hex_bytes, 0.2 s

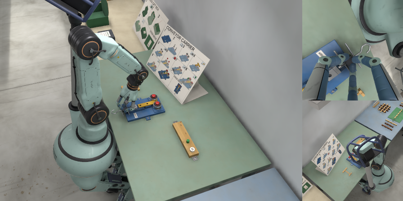R -150 1056 968, -36 92 -12, -73 -20 65, 12, tips 0 -18 145, 6 3 141, -15 9 145. Base. Camera 1105, 0 72 70, 100 0 0

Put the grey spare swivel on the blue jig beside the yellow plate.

7B57E17E47F87F27DBE9A800800800800800800800800800800800800
